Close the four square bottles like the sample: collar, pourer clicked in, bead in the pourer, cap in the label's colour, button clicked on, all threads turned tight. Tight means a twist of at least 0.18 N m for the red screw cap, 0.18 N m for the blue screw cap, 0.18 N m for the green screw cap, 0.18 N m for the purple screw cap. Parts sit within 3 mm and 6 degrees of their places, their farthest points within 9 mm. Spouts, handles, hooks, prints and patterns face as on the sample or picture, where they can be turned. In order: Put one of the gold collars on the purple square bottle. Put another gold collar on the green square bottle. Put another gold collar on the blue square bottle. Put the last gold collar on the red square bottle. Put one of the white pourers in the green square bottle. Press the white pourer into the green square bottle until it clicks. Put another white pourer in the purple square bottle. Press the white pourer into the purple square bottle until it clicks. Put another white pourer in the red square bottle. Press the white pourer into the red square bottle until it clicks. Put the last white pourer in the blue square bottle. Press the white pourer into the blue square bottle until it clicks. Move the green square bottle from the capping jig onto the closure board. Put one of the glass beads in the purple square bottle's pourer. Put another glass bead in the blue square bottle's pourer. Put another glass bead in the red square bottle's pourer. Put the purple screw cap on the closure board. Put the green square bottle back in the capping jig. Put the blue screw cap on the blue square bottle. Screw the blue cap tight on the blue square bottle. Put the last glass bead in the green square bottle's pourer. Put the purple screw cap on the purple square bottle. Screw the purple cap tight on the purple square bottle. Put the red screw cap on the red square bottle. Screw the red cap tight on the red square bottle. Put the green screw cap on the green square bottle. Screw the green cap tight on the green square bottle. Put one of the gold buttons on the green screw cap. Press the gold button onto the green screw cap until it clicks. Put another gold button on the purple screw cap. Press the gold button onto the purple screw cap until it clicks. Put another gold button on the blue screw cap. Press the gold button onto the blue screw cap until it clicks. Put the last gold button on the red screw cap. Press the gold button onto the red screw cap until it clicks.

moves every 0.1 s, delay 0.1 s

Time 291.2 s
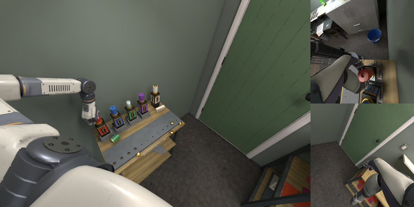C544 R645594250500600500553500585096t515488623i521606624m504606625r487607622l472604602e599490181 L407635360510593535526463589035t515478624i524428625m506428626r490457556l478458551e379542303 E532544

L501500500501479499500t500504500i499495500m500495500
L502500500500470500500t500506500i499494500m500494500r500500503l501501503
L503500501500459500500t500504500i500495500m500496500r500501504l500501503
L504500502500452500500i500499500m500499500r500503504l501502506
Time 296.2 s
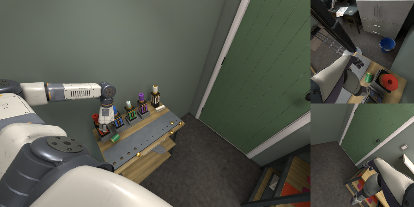C544 R645594250500600500553500585096t515488623i521606624m504606625r487607622l472604602e599490181 L424639350471592527498471596069t515495624i524412625m507411626r490460564l479461559e383555312 E532544

L512551496489533514500
L509554497489532514500
L506553498490530513500r500500501
L504544499493523510500
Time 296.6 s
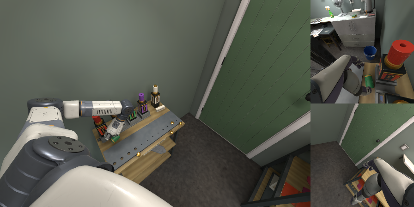C544 R645594250500600500553500585096t515488623i521606624m504606625r487607622l472604602e599490181 L429661349466590527546491589069t515495624i524412625m507411626r490460565l478461560e395580322 E532544

L501531500496514506500
L499516500498506503500
hold
hold
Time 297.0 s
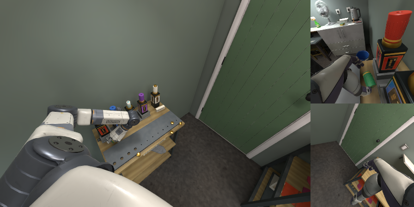C544 R645594250500600500553500585096t515488623i521606624m504606625r487607622l472604602e599490181 L429672349463589528561500579069t515495624i524412625m507411626r490460566l478461560e403590323 E532544

hold
hold
L499510502e503501502
L497519503500499500500
L496523504
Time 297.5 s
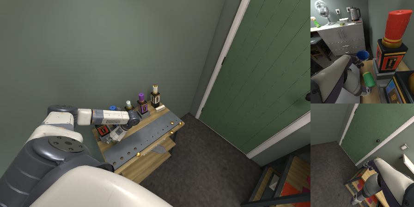C544 R645594250500600500553500585096t515488623i521606624m504606625r487607622l472604602e599490181 L429673349463589528561500579069t515495624i524412625m507411626r490460566l478461560e404591323 E532544

L496521503
L497516502
L498510501
L499504501
